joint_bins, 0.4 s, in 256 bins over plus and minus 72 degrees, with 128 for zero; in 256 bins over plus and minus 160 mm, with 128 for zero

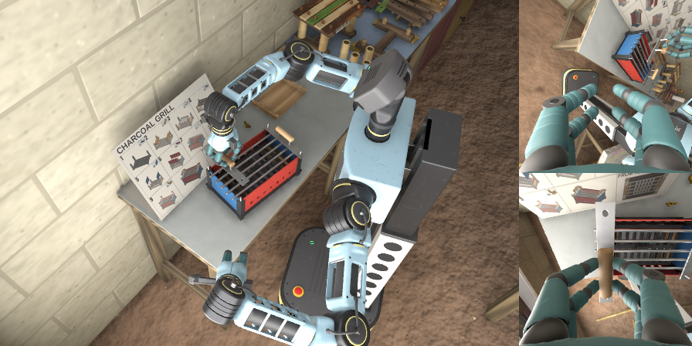R joints 108 -5 -91 64 -73 96 9, 457 90 1045, -1 -1 -100, -48 -88 2, 13, tips 18 -14 130, 19 15 131, -19 15 130, -19 -14 130. L joints 122 109 -91 102 -51 112 -67, 301 434 1100, 13 -63 -77, 14 -75 64, 20, tips 19 18 131, 19 -18 131, -19 -18 131, -19 18 131. Torso joints 662. Base. Camera 142 840 2157, 15 -54 -83, -95 -31 3

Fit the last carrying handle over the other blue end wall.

121 128 123 132 124 121 130 0 128 128 129 128 127 127 128 128 128 128 128 128 128 128 128 128 128 128 128 46 128 128 128 128 128 128 128 128 128 128 128 128 128 128 128 128
